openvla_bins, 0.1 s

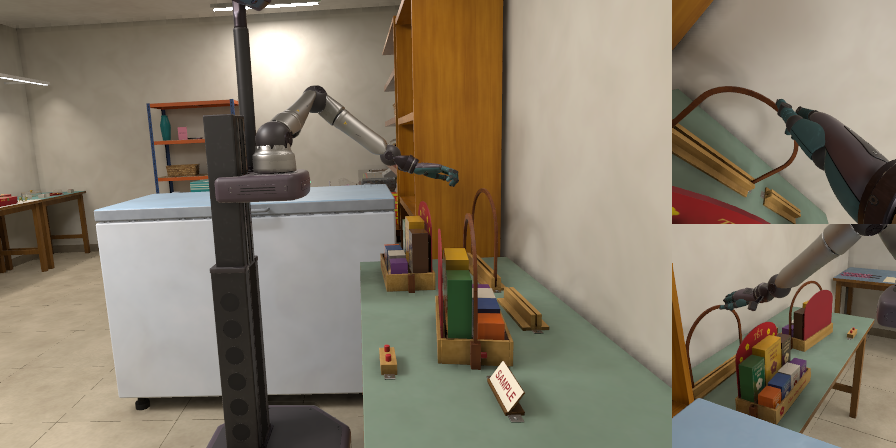R 393 -117 1763, 44 89 -13, 89 -45 -6, 0, tips 64 96 80, 23 80 105, 4 84 111, -13 79 106, -32 68 91. Base. Camera 523, -5 -98 -17

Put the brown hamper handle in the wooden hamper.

139 126 129 140 121 124 0 128 128 128 128 128 128 128 128 128 128 128 128 128 128 128 128 128 128
